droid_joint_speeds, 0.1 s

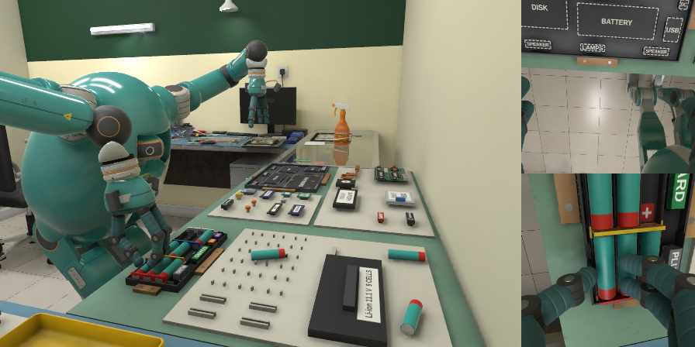R joints 119 121 -105 134 86 -63 38, 380 -406 33, 20 0 -98, 98 1 20, 17, tips 0 -18 145, 12 17 147, -12 17 146. L joints 105 103 -49 126 -62 101 -36, 367 313 203, 0 0 -100, 0 -100 0, 126, tips 0 75 145, 12 -74 147, -12 -74 147. Torso joints 375. Base. Camera 750 -912 327, -28 93 -24, 96 29 -2

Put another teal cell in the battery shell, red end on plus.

[0.00, 0.00, 0.00, 0.00, 0.00, 0.00, 0.00, 0.81, 0.000, 0.000, 0.000, 0.000, 0.000, 0.000, 0.000, 0.009, -0.001, 0.00, 0.00, 0.00, 0.00, 0.00, 0.00, 0.00, 0.00, 0.000, 0.000, 0.000, 0.000, 0.000, 0.000, 0.000, 0.000, 0.000, 0.000, 0.000, 0.000, 0.00]
